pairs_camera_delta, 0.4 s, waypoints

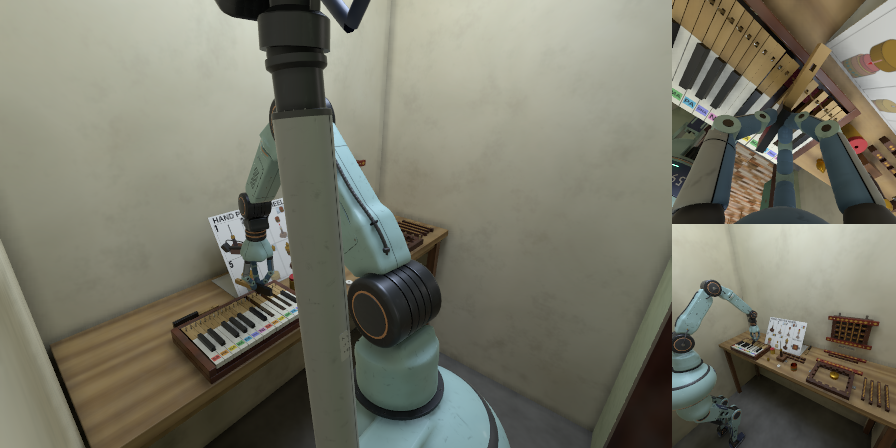R -240 180 986, -5 94 35, 49 -28 82, 4, tips 0 -16 146, 5 5 145, -5 5 145. Base. Camera 649, 1 -93 -37

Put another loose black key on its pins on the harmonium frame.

position x=+46 y=+23 z=+12 rotation rx=+0.1 ry=+11.5 rz=+4.1 grip=+20 thumb thumb_x=+0 thumb_y=+26 thumb_z=-15 index index_x=-28 index_y=-18 index_z=-26 middle middle_x=+27 middle_y=-17 middle_z=-24 | base forward=+0 left=+0 turn_left=+0.0
